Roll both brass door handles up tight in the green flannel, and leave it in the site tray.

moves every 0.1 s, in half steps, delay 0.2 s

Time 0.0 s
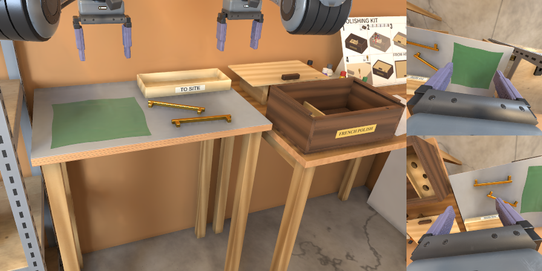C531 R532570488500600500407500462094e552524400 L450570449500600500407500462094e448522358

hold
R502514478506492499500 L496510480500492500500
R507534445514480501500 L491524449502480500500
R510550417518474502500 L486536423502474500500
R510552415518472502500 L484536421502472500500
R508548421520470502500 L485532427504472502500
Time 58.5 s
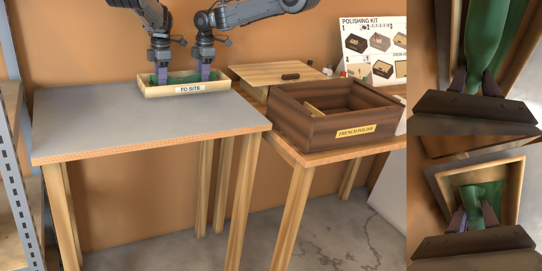C531 R510621556500600500538500408036e571533499 L472622540500600500538500407036e463529458

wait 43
R500498500 L500498500
R500486498 L500486498
R502476494 L500476496
R505476488 L503478488
R507484482 L507484480
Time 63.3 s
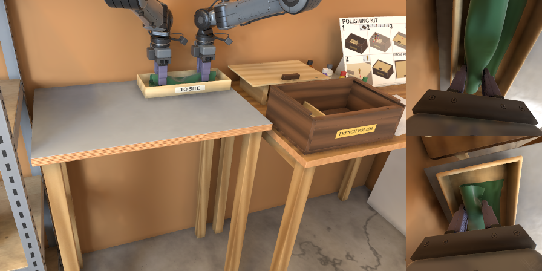C531 R510618555500600500538500408036e572533497 L472619539500600500538500407036e462530456

R509488478 L511488479
R509490478 L511490479
R509494478 L509494478e493504478
R509498478 L507498478
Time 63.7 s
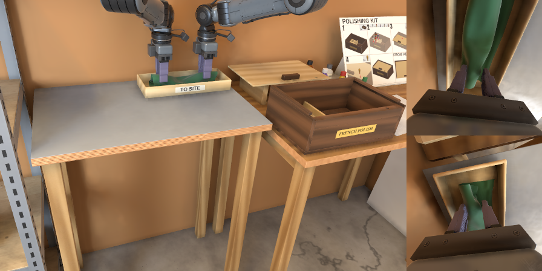C531 R512615551500600500538500407036e575532493 L474615535500600500538500407036e462531450

R509500478 L507500478
R507500480 L509502480
R505502488 L505502488
R502498498 L502498496
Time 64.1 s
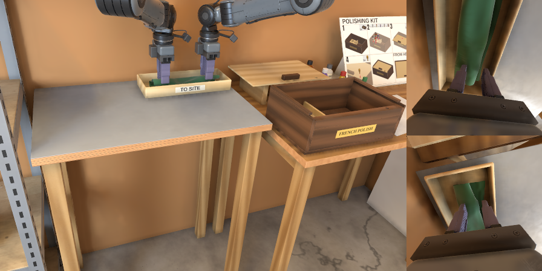C531 R513615546500600500538500408036e579532490 L476615531500600500538500407036e462532446

R500482502 L500480504
R498466504 L498464504
R498458504 L496460504
R498462504 L498462504
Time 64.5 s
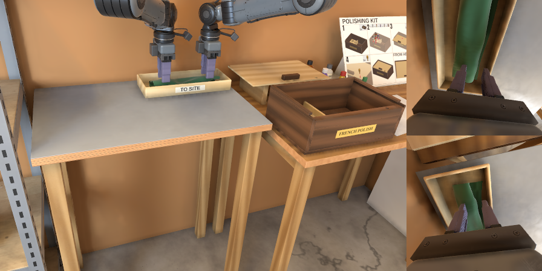C531 R513611546500600500538500407036e579531489 L476611530500600500538500407036e461532444

R500478502 L500476502
R500492502
L500500500
hold
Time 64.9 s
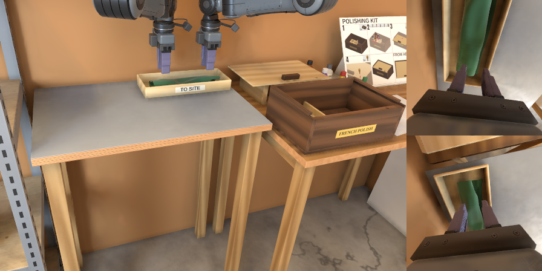C531 R513606547500600500538500408036e579531487 L476606531500600500538500407036e461532443

R498500502500500500490 L500500502500500500489
R496504506 L498504508
R493508512500500500480 L493508514500500500479
R493510516 L493510518
R493510516500500500474 L493510516500500500488
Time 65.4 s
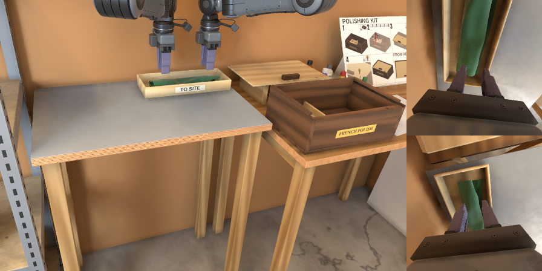C531 R513606548500600500538500408036e577532489 L475606532500600500538500407026e462532445

R493510516 L495510514
R493510516500500500495 L493512516500500500495
R495516514 L493516514
R497520510 L498518508
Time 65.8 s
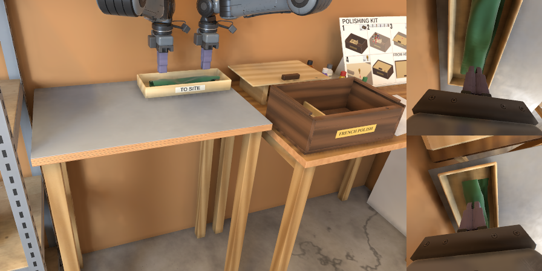C531 R511608551500600500538500407000e575532492 L474609535500600500538500407000e462531449

R502520500 L500520502
R502520494 L502520496
R502516492 L503516490
R505512490 L505510488
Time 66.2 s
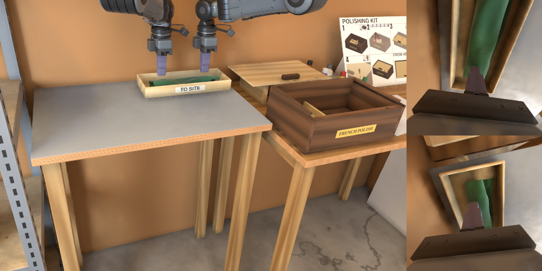C531 R511613552500600500538500408000e574532494 L473613537500600500538500407000e462531451

R505510488 L505510488
R505508488 L505510490
R504506492 L502506492
hold
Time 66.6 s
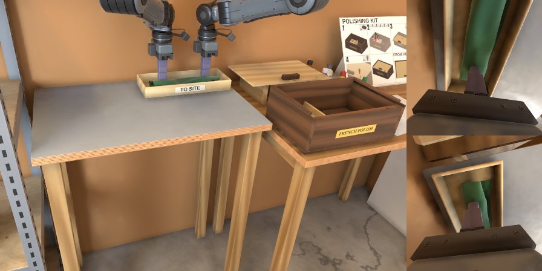C531 R512615551500600500538500407000e576532493 L474616535500600500538500407000e462531450

R502506496
hold
hold
hold
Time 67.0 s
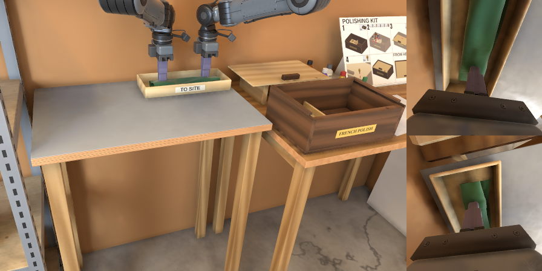C531 R512615550500600500538500407000e576532493 L474616534500600500538500407000e462531449

R504506492 L502504492
R507506486 L505504488
R507506484 L507504484
R507504486 L507502486
R505500488 L505500488
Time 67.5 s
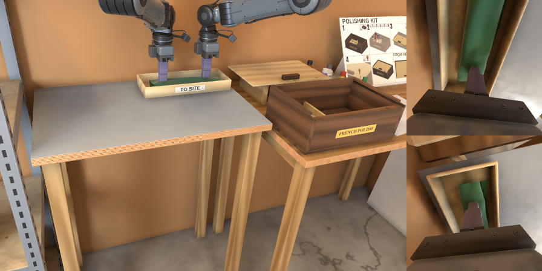C531 R513616548500600500538500407000e577532492 L475616532500600500538500407000e462532447

R505500490 L505500488
R502500494
hold
hold
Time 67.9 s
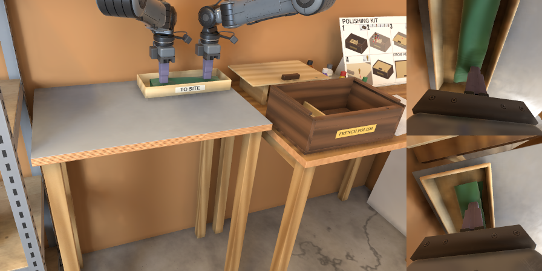C531 R514616546500600500538500408000e579532491 L476616530500600500538500407000e462532445

R500500500 L500500500
hold
hold
hold
R500478500 L500478500
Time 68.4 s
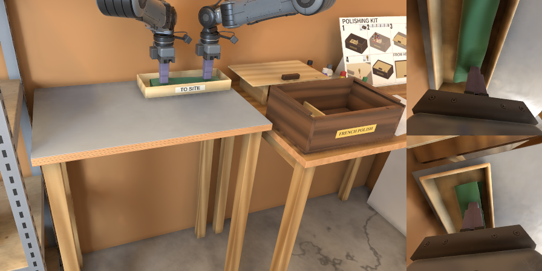C531 R514616546500600500538500407000e579532491 L476616530500600500538500407000e462532445

R500456498500500500510 L500456498500500500510
R504448492500500500507 L502448492500500500507
R509450480500500500520 L507450482500500500520
R516452463 L516452461
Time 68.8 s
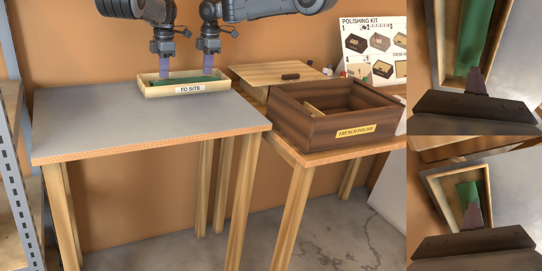C531 R514608545500600500538500408000e580531487 L476608529500600500538500407002e462532442

R523452445500500498536 L523452445500500500526
R527452435 L527452435
R523456441 L525454439
R514472465 L516474463
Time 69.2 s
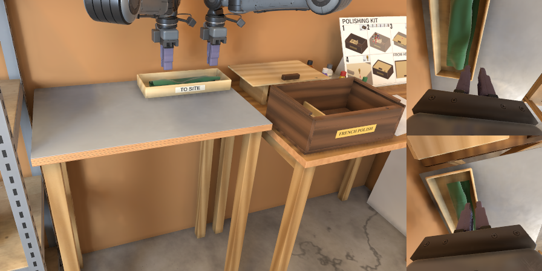C531 R518597534500600500538500408027e588528479 L481597518500600500538500407035e459533431

R505492488 L505492490
R500500502
hold
R498502504500500502464 L498504504500500500464
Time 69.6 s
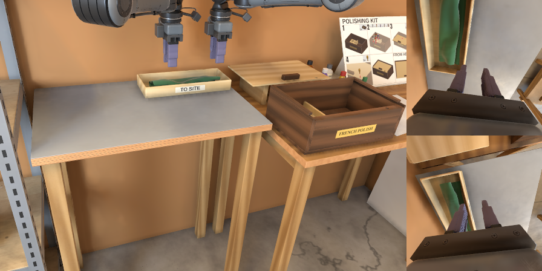C531 R520593530500600500538500407036e592526477 L483593514500600500538500407036e457532427

R488514529504500502500 L489516527506500502500
R477528555510500505500 L477526555510500505500
R472530569514500505500 L472530569512500505500
R474530567514500505500 L472532569512500505500e490500544
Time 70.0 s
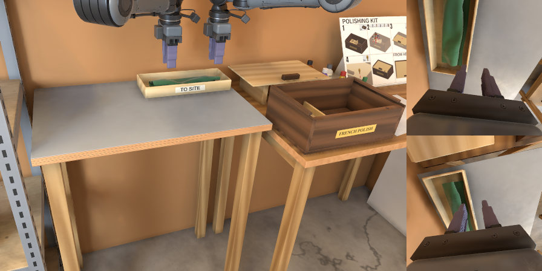C531 R518596536498600504538504408023e591528481 L480597520498600504538504408036e457533431

R473532565512500507500e484510545 L473532565514500505500e486498545
R470532567512500507500e478510541 L472530567514500505500e488496545
R473532565512500505500 L475532565514500505500
R477532561512500505500 L475532561512500505500
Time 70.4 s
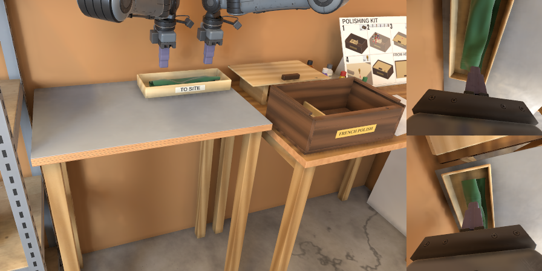C531 R511604551494599513538514408000e587530493 L474604535494599513538514408000e455532442

R484534543508500504500 L482534543508500502500
R491540524504500502500 L491540524
R495542510 L497542510502500500500
R498540506 L498540506
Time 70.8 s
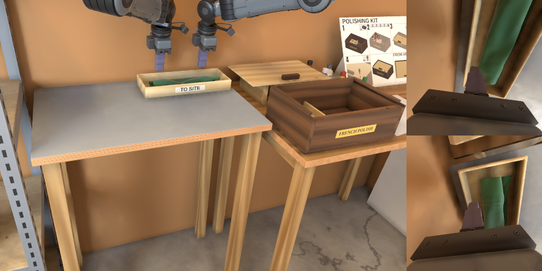C531 R508612561492598519537520409000e583531501 L470612545492598519537520409000e455531450

R498536502 L498536502
R500528498 L500528498
R505518490 L502518492
R505512486 L507512486
